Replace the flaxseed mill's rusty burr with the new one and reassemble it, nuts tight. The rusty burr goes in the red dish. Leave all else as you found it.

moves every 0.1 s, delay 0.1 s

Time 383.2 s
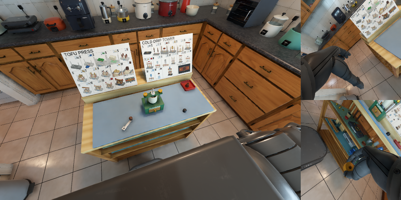C554 R594689252501600500435501576024t512518604i520554606m505557605r491536547l482535543e615583269 L362570261500600500529500404081t513510603i518411604m503411605r489410602l476412586e393532169 E483554

R495435554500490501500
R494434552501488501500
R493432550501488501500
R493431549501488501500
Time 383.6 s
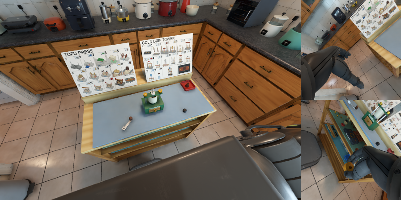C554 R593668270501600500426501568024t512519604i520554606m505557605r491536547l482535543e622556272 L362570261500600500529500404081t513510603i518411604m503411605r489410602l476412586e393532169 E483554

R492430547500489501500
R490431547500490501500
R485434547500490501500
R480438548500490501500
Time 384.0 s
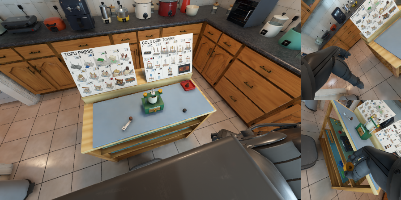C554 R590645286501600500419501558024t512519604i520554606m505557605r491536547l482535543e620531268 L362570261500600500529500404081t513510603i518411604m503411605r489410602l476412586e393532169 E483554

R472443549500491501500
R465448548500494501500
R458455547501501500500t503518496m500491497
R453461545501509500500
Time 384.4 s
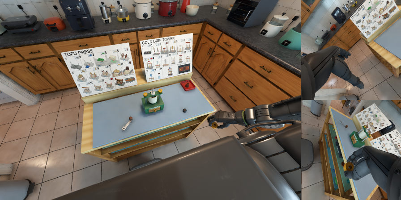C554 R581626302501600499414501550024t512519604i520554606m505557605r491536547l482535543e612513273 L362570261500600500529500404081t513510603i518411604m503411605r489410602l476412586e393532169 E483554

R448468544501515501500
R445473541501517501500 L501499499
R443479539501516501500
R442482537501515501500
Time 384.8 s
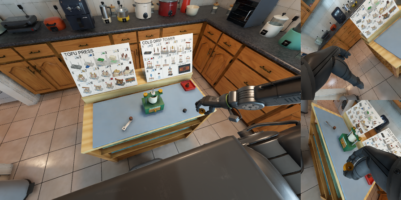C554 R564616317501600500422501563024t513519604i520554606m505556605r491536547l482535543e610510272 L362570261500600500529500404081t513510603i518411604m503411605r489410602l476412586e393532169 E483554

R441483537501515501500
R440484539501515501500
R439484539502515500500
R440485539502515500500
